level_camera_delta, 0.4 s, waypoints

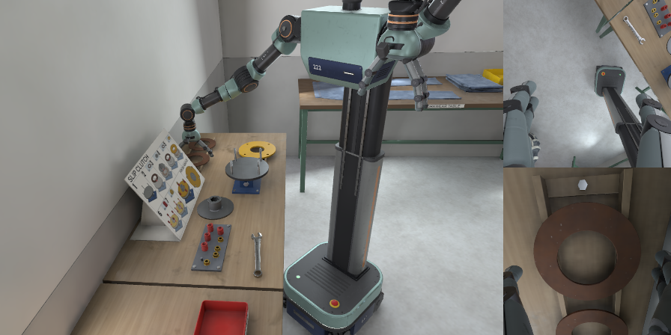R -326 812 1541, 1 100 0, -100 1 10, 126, tips 0 -91 135, 12 90 136, -12 90 136. L 309 272 777, 0 100 0, -67 0 74, 126, tips 0 75 145, 12 -74 147, -12 -74 147. Base. Camera 1699, -2 50 87, 100 4 0

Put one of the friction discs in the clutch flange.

R500520499500500500500t500500500i500499499m500499499 L500500500500500500500 B500500500
